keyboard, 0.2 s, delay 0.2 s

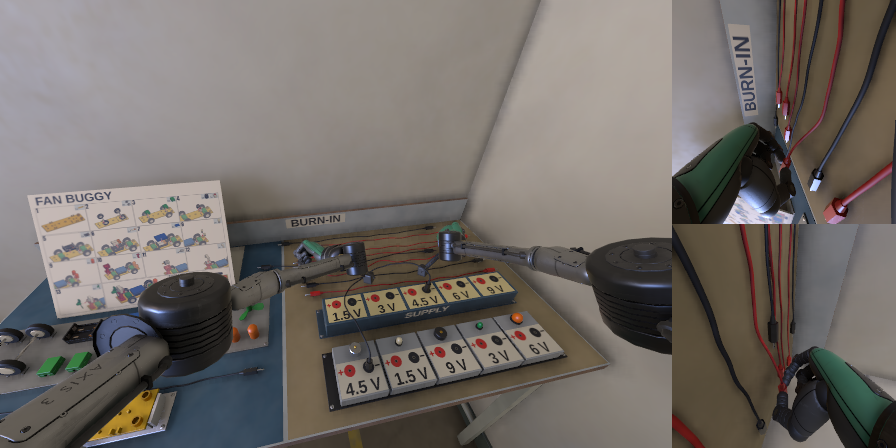R 395 515 568, 78 60 17, -22 1 98, 1, tips 18 34 106, 20 57 108, 7 45 63, -10 43 57, -22 41 51. L -111 514 470, -76 64 -10, 14 1 -99, 1, tips 18 -34 107, 18 -57 109, 6 -45 63, -10 -43 56, -22 -42 51. Base. Head 0 31. Camera 541, 0 59 80, 100 0 0

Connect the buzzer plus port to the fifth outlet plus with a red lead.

R> x1 L> x1
